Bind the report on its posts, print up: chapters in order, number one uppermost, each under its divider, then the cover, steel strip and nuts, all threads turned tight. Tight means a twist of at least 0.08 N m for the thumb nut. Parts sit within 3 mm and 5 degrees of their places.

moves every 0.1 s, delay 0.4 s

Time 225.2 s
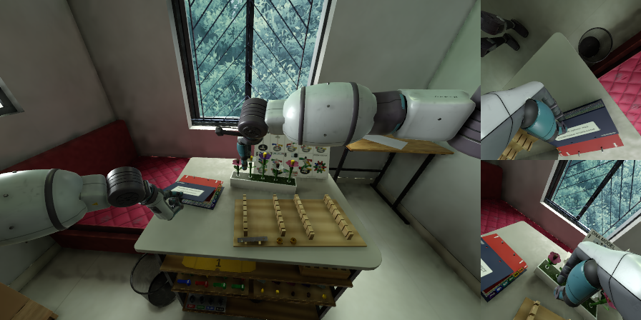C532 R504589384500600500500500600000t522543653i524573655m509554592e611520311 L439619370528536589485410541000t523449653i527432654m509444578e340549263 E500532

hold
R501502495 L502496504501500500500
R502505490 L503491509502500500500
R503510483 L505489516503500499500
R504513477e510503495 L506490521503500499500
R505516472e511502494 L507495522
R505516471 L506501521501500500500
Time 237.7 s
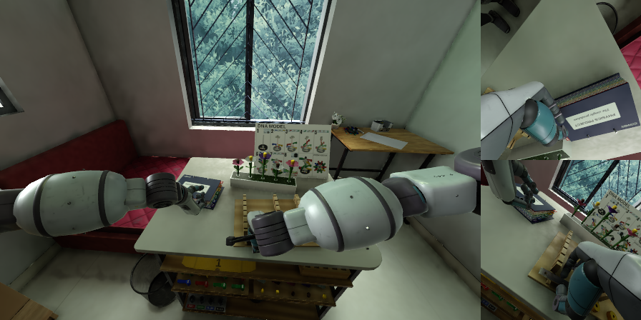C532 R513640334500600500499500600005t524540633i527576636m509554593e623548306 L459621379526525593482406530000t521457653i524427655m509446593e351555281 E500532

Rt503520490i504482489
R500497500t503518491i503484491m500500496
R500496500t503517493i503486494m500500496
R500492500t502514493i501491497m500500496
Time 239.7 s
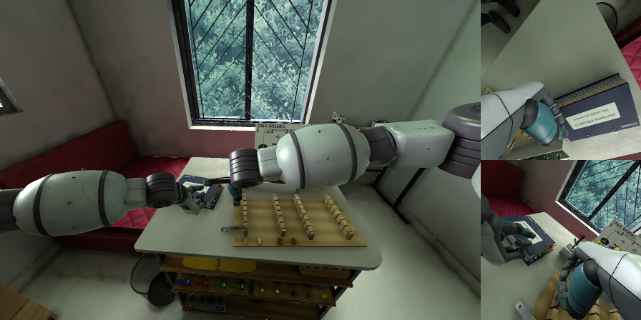C532 R494612360501600499489501599000t524545633i527571636m508554591e609530314 L459621379526525593482406530000t521457653i524427655m509446593e351555281 E500532

R466492540501503500500e456501514 L500499500
R463500536501511500500e448504514
R459506534502519500500e438507513
R459511530502522500500e432511511
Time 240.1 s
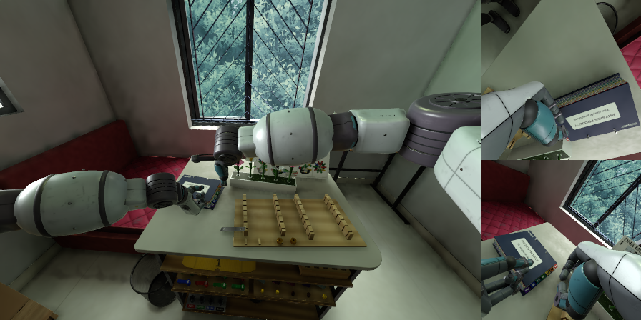C532 R481606379500600499482501598000t524545633i527572636m508554593e595528320 L459621379526525593482406530000t521457653i524427655m509446593e351555281 E500532

R462517525501521500500e435517507
R471527516502517499500e444520504
R479535508502514499500e456522501
R486539503502511499500e468523499
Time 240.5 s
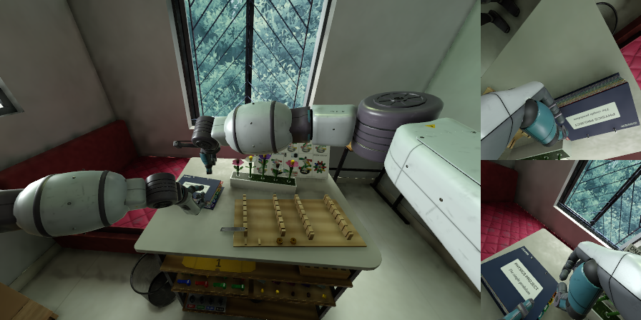C532 R464605396500600499497501600000t524544633i527572636m508554593e572529327 L459621379526525593482406530000t521457653i524427655m509446593e351555281 E500532

R490535501502507499500e477527499
R495527500501504499500e489528499
R499518500e498520499
R501509500e500511500
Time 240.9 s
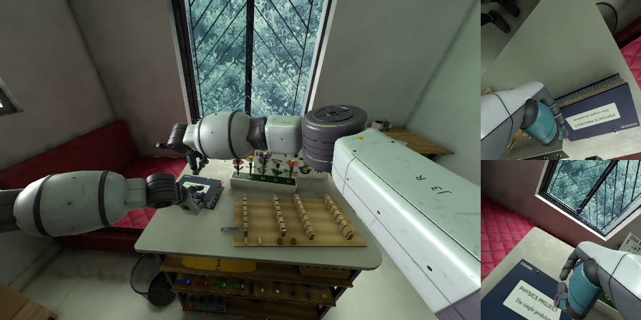C532 R451615404501600499524501597000t524544633i527572636m508554593e548537328 L459621379526525593482406530000t521457653i524427655m509446593e352555281 E500532

hold
hold
hold
hold
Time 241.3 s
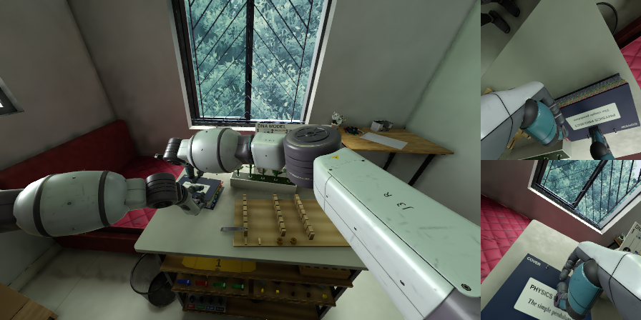C532 R448627404501600500531500595000t524544633i527572636m508554593e541547328 L459621379526525593482406530000t521457653i524427655m509446593e351555280 E500532

hold
R500500500
hold
hold
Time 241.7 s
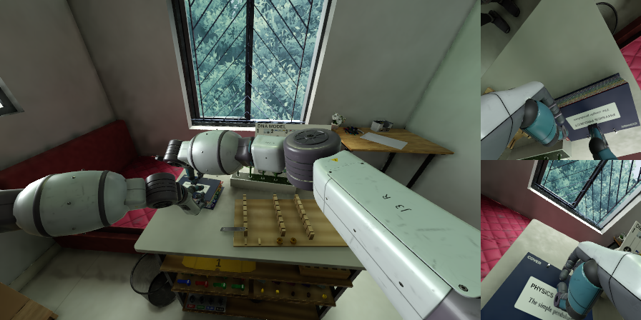C532 R448627404501600500531499595000t524544633i527572636m508554593e542548328 L459621379526525593482406530000t521457653i524427655m509446593e351555281 E500532

R501493500500499500500t500497500i500503499
R503485500500497500500t500493500i499507499
R506473500500495501500t500492500i499508500
R509465499500493501500t500495500e521479502 L500500500
R513463495500491501500e529476501 L498500500
R519467490499490501500e536478500 L493499500
R529476483499489501500e548483498 L482499501
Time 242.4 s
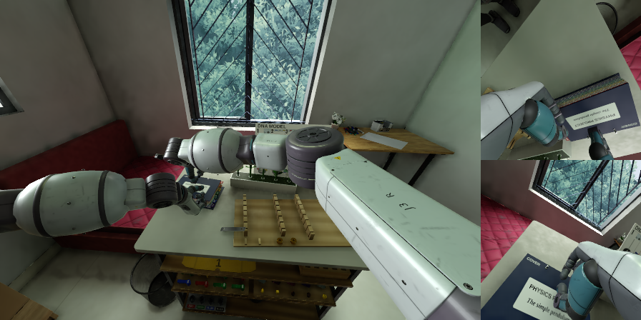C532 R449624404502600500529499596003t524541633i527575635m508554593e543547328 L459621379526525593482406530000t521457653i524427655m509446593e351555280 E500532

R536484476499487500500e557488495 L469498502
R540492471499488499500e558491492 L457498502
R539495467499490499500e553491490 L449497503
R533502461498496496500e538492491 L446497504
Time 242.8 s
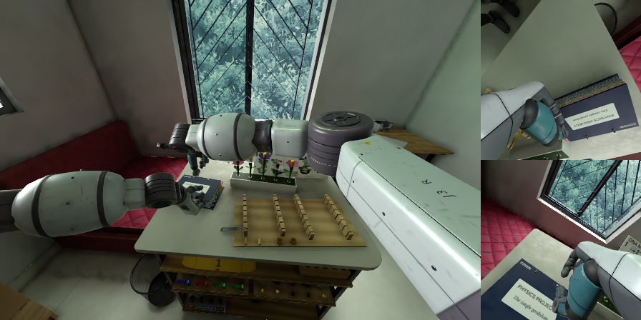C532 R454609402500600501516499599010t524537633i526580635m508554593e556538329 L458621379526525593482406530000t521457653i524427655m509446593e351555280 E500532

R525508457498504493500e518494495 L449497503
R518513454498510491500e501494499 L460498502
R515517452497514489500e487497503 L472500502
R514516451497516488500e479498505 L486499502
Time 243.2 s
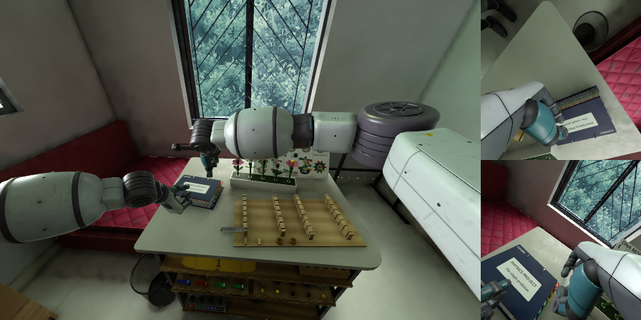C532 R471604390501600501499499600010t524536633i526580635m508554593e580532325 L440620381526525593482406530000t521457653i524427655m509446593e343552268 E500532

R514519451498516488500e479502505 L495501500500499500500
R513517453498515488500e475500505 Le500499500
R512519457498514488500e468491505
R508523467497510488500e468495505
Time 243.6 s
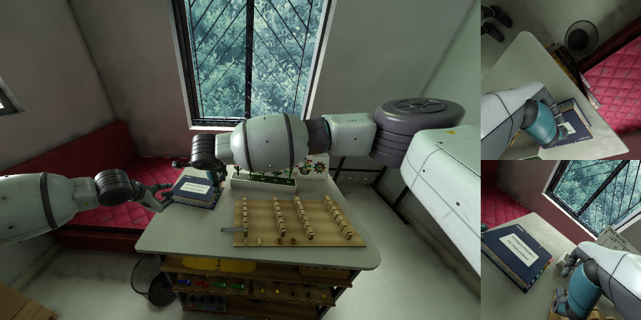C532 R481609370512599499511500599010t524536633i526580635m508554593e583531324 L423620382526525593482406530000t521457653i524427655m509446593e337549258 E500532

R503520479497507489500e469501504
R501522488497504491500
R499517496498501493500
R500513498
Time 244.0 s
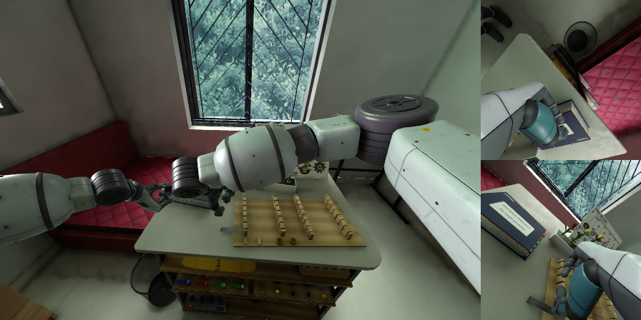C532 R487617349527596492532499595010t524536633i526580635m508554593e574529326 L421620382526525593482406530000t521457653i524427655m509446593e337549257 E500532

R499504500499500498500
hold
hold
R500500500
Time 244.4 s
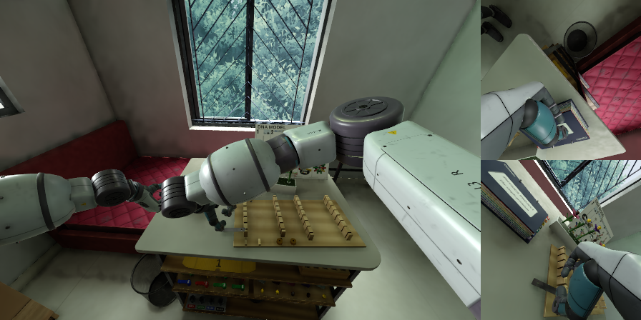C532 R489626343539591487538497592010t524536633i526580635m508554593e564533328 L421620382525525594482406530000t521457653i524427655m509446593e337549257 E500532

hold
hold
hold
hold
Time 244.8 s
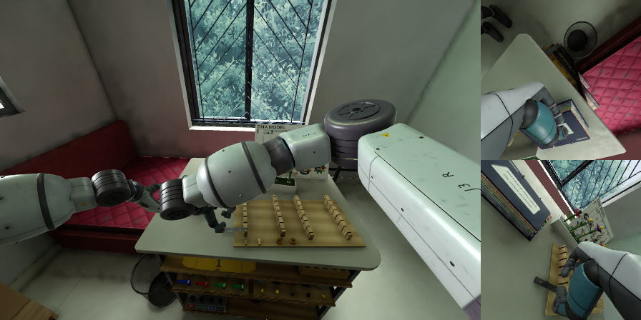C532 R489627343540591486538497592010t524536633i526580635m508554593e563533328 L421620382525525594482406530000t521457653i524427655m509446593e337549257 E500532

R503504500
R506509501499499500500
R508514501
R509517501499499500500
R508516500
R507513500
R506510499
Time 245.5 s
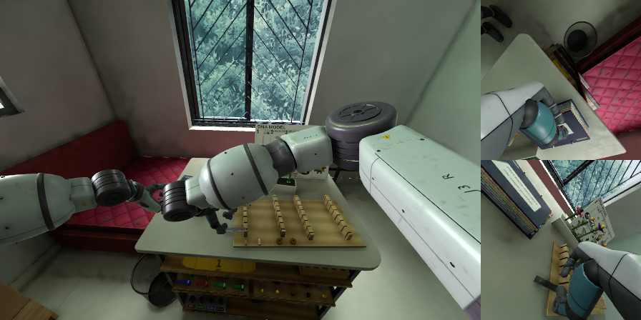C532 R490630344540590486537498593010t524536633i526580635m508554593e564535328 L422620382525525594482406530000t521457653i524427655m509446593e337549257 E500532

R505509498e500502500
R503508498
R502506499
R502503500
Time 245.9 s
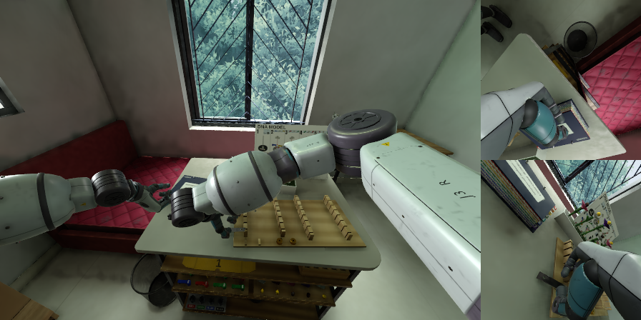C532 R494636343541590485537498593010t524536633i526580635m508554593e566538328 L422620382525525594482406530000t521457653i524427655m509446593e337549257 E500532

hold
hold
hold
hold
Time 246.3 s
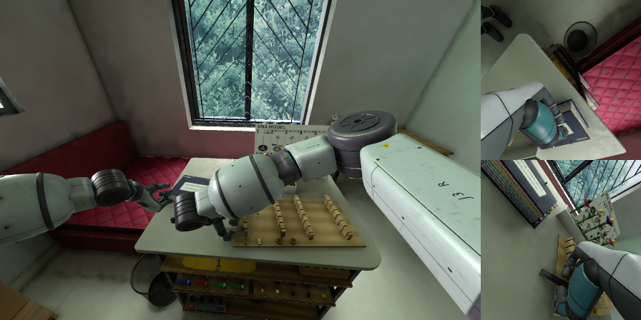C532 R495639343541590486537498593010t524536633i526580635m508554593e567539328 L422620382525525594482406530000t521457653i524427655m509446593e337549257 E500532

Rt500504500i500496500
Rt500506500i501495500
Ri501495500
Ri501495500
Rt500497500i500499500
Rt501505497i501493496m500500498
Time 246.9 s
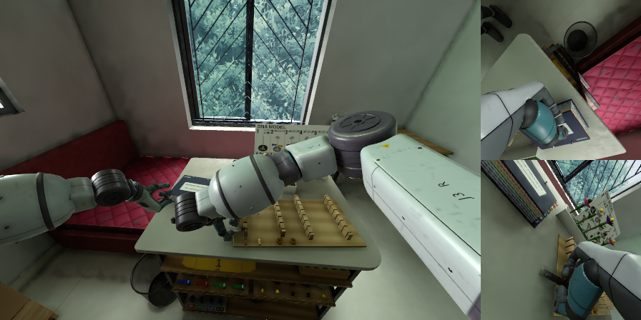C532 R495639343541590486537498593007t524538633i526578636m508554593e567539328 L421620382525525594482406530000t521457653i524427655m509446593e337549257 E500532

Rt502514492i503486491m500499496
Rt503520489i504482489
R499499500m500500496
R500498500t502517493i503485493m500500496
R499495501t502513495i502490497m500500496
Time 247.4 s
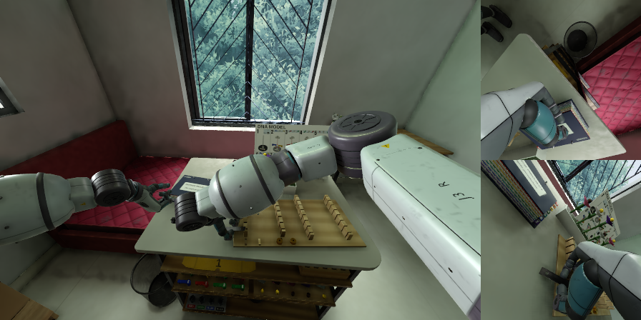C532 R495639343541590486537498593003t524541633i527574635m508554593e567539328 L421620382525525594482406530000t521457653i524427655m509446593e337549257 E500532

R498491501t501512496i501490498m500500496
R498490500t501510497i500492498m501500496
R498491501t501506498i500495499m501500496
R498493501t501503498i500497499m500500496
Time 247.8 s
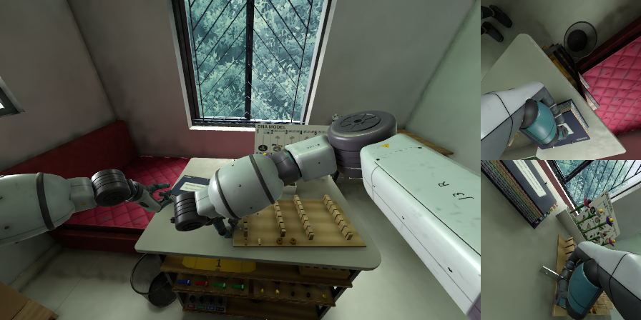C532 R495638343541590486537498593000t525548629i528566630m508554587e567539328 L422620382525525594482406530000t521457653i524427655m509446593e337549257 E500532

Rt501502499i500499500m500501497
Rt501500500i500501501
Rt501500500i500502501m500502500
Rt501501500i500500501m500501502
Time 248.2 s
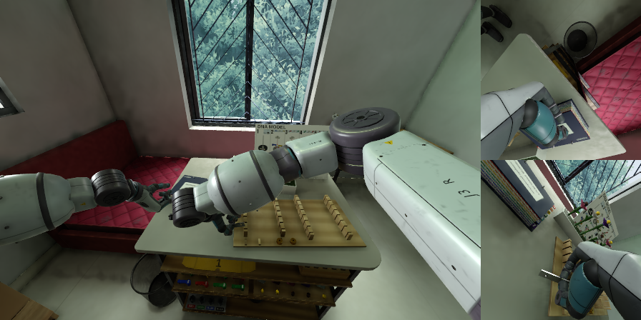C532 R494634343541590486537498593000t524548632i528566633m509554582e567537328 L422620382525524594482406530000t521457653i524427655m509446593e337549257 E500532

Rm500500503
Rm500499504
Rm500499505
Rt499500500m500500505
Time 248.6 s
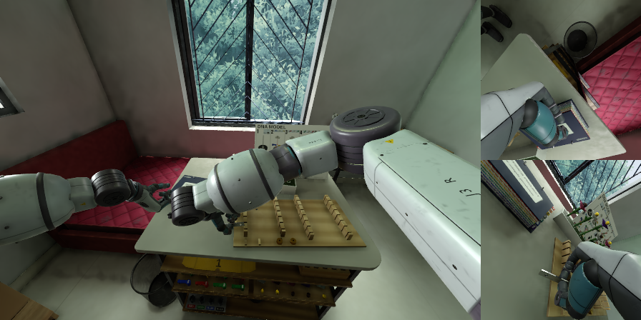C532 R494634343541590486537498593000t525547632i528568635m509555579e567537328 L421620382525525594482406530000t521457653i524427655m509446593e337549257 E500532

R498500500500499501500m500500504
R495500500500499504500m500500503
R490501500501498509500m500500503
R486501500502497513500e515502498
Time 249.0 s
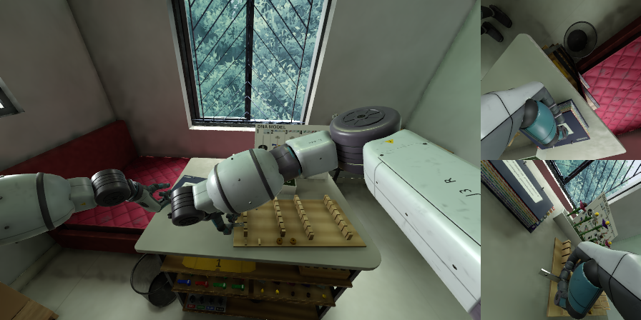C532 R494634343541590486537498593000t525547633i528568636m509554584e567537328 L421620382525525594482406530000t521457653i524427655m509446593e337549257 E500532

R485502499502497515500e517503497
R484502499502497516500e519507497
R484503499502497516500m500500501e520510497
R485504500502497516500e520513496
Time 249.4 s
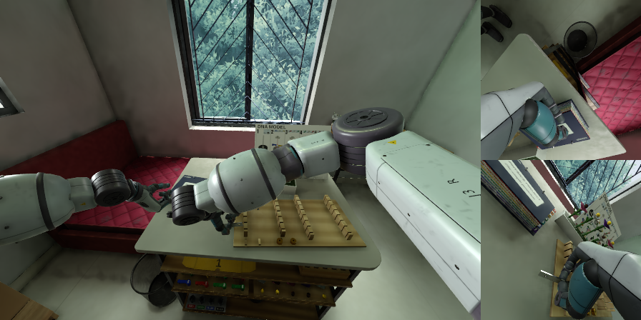C532 R491634343535593487535500594000t524547633i528568635m509554589e569538328 L422620382525525594482406530000t521457653i524427655m509446593e337549257 E500532

R486505501502498514500e517510497
R491510499501498510500e510511498
R495514498501499505500e506512499
R498513499
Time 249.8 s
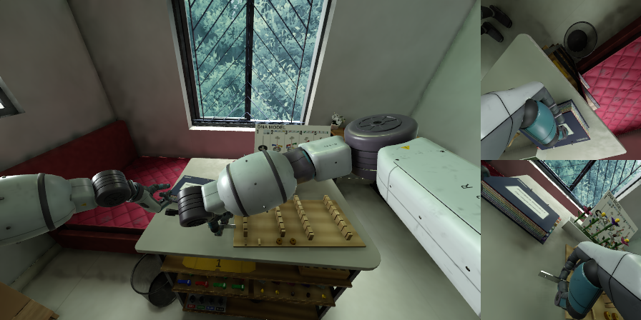C532 R483636343514599491530505595000t524547633i528568636m509554590e576541327 L421621382525525594482406530000t521457653i524427655m509446593e337549257 E500532

R500512499
R500510500
R500506500
R500503500
